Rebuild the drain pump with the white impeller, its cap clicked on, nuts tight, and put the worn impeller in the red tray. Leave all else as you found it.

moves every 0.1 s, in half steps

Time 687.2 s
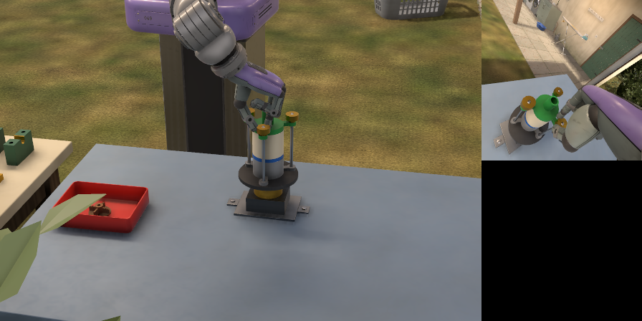C528 R504640546500600501596500527000t521542618i518558621m507532570r492529564l483531557e475590559

hold
Rt497515492i504472487
Rt498514492i505473487
R495498497498500499500t497513492
R496498493498490499500t496504497i502483493m500501504r500500502l500500502
R497498489498480499500t495486504i500502501m500502511r499501507l500500505
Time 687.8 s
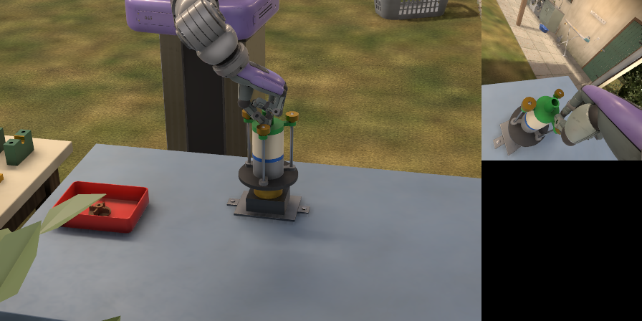C528 R505640546500600501595500532000t523550614i516557621m507532572r492529566l483531558e475590559

R497498489498474499500t493474506i498515502m500502510r499500509l499501511
R494498490498474499500t492470507i498517502m500503512r499502510l500501508
R494500492500482500500t489468507i499515501
Rt487469507i500505500m500501503r500501503l500501502
Rt494490502m499501502r500501502l500501505
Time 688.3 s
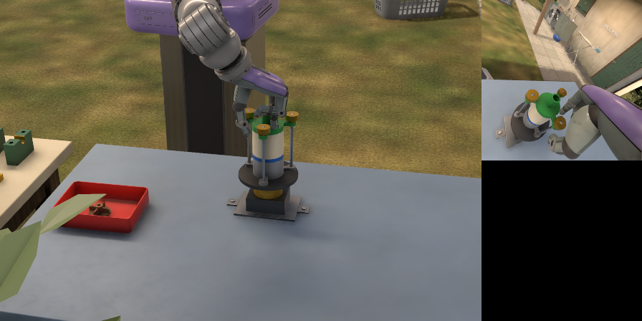C528 R504640544500600500589500545024t513515622i515574623m507536585r491531577l482532567e477590553

Rt500503500i500498500
Rt503508500
Rt503507499
R499498502
Rt501502500
Rt500501500
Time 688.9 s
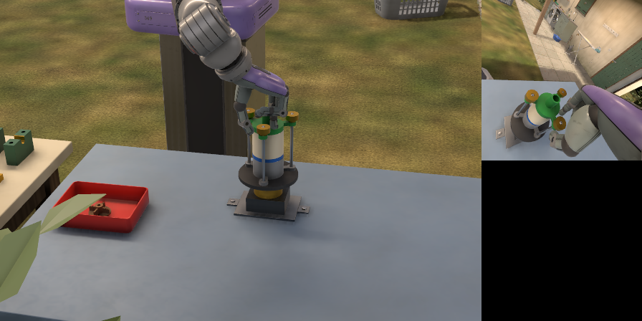C528 R504640544500600500589500545016t515523622i515572623m506536586r491532579l482532570e477590553

R500498500500502500500
R501496498500508500500t500501500
R501496498498528499500
R498496499498556501500
R498498501500576500500
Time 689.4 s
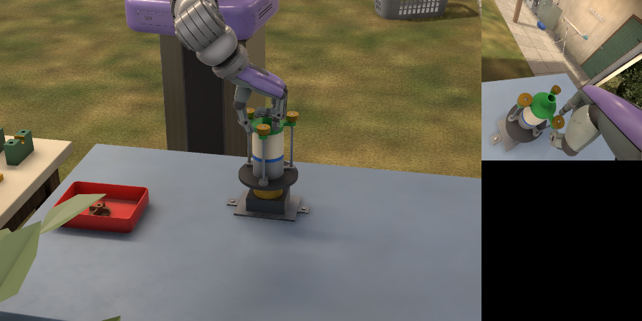C528 R504640544499600500598501520015t515524622i515572623m506536586r491532579l482532570e475590558

R499498504500584500500
R499498504498570499500
R499496504498542499500
R499496502498520499500
hold
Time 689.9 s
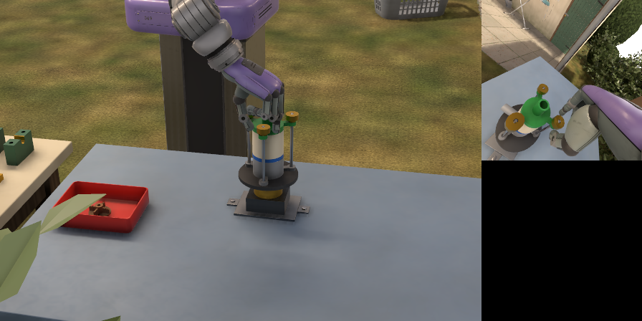C528 R504640544500600500597500478015t515524622i515572623m506536586r491532579l482532570e473590571

hold
R499486502500500500500
R499472502
R499458504500504500500
R497450510500512500500t500499500i500501500
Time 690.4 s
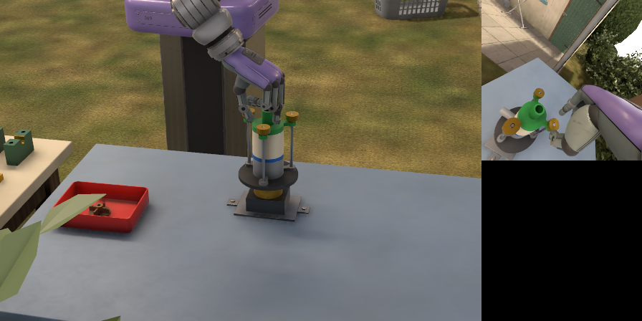C528 R505634544500600500597500475015t515524622i515572623m506536586r491532579l482532570e473586572

R495442526500528500500t500496500i500504500
R494434544500546500500t500493500i500508500
R493426564500562500500t500490501i500510500
R494420575498570499500t500489500i500511499
R493422581498570499500t500488500i500511499
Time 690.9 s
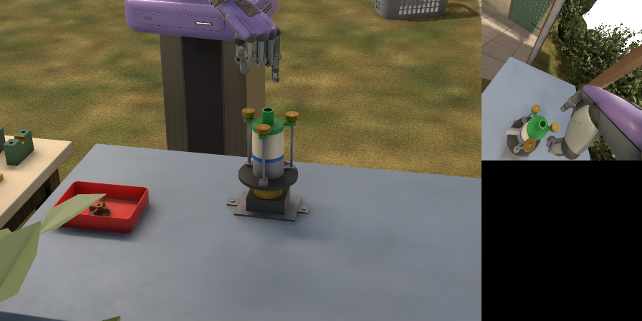C528 R503616557500600500575500433033t515512622i515584623m506536587r491532579l482532570e475572594

R492434576500564500500t500488500i500511499
R494458561500550500500t500488500i500511498
R496478545500536500500t500489500i500511498
R498492524500520500500t500489500i500510497
Rt500490500i500508498
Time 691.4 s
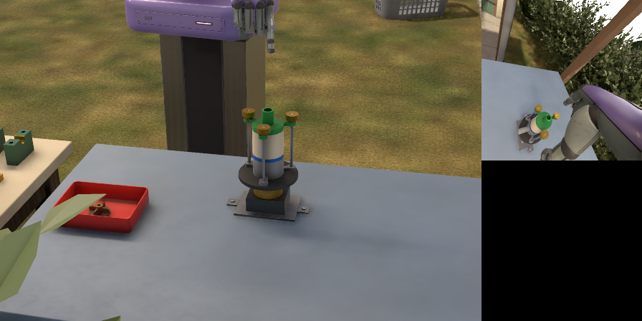C528 R502609569500600499548499412059t515495622i515600620m506536587r491532579l482532570e479565616

hold
hold
hold
hold
hold
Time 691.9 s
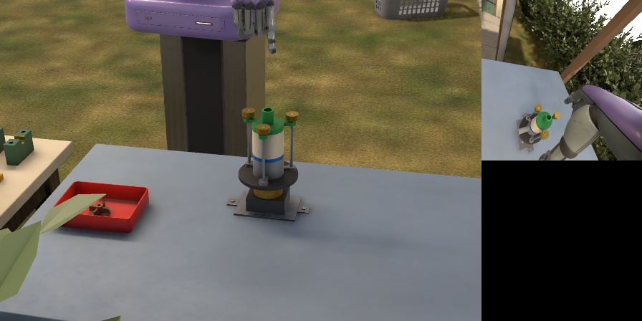C528 R502609569500600500548500412065t515490622i515603619m506536587r491532579l482532570e479565615

R498498501
hold
hold
hold
hold
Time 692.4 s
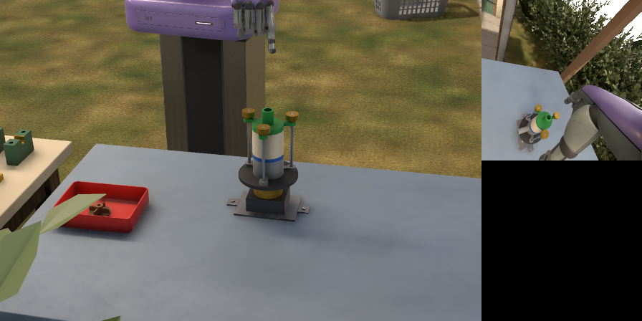C528 R502609569500600500548500412065t515490622i515603618m506536587r491532579l482532570e479565615

done
